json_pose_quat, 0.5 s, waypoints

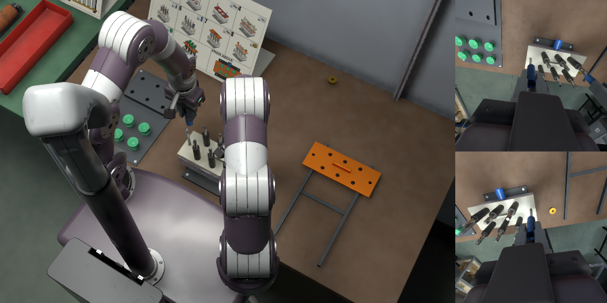R 362 -2 218, 0 0 -100, 1 -100 0, 18. L 375 185 249, -1 0 -100, 1 -100 0, 18. Base. Camera -238 -363 1573, 38 26 -89, 52 -85 -3
{"right": {"position": [0.362, -0.002, 0.218], "rotation": [0.002, 1.000, 0.004, -0.001], "gripper": 0.018}, "left": {"position": [0.375, 0.185, 0.249], "rotation": [0.000, 1.000, 0.003, -0.004], "gripper": 0.018}, "base": [0.000, 0.000, 0.000]}

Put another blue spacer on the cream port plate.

{"right": {"position": [0.360, -0.003, 0.218], "rotation": [-0.003, 1.000, 0.003, -0.004], "gripper": 0.000}, "left": {"position": [0.374, 0.185, 0.248], "rotation": [0.001, 1.000, 0.001, -0.001], "gripper": 0.000}, "base": [-0.001, 0.001, 0.000]}
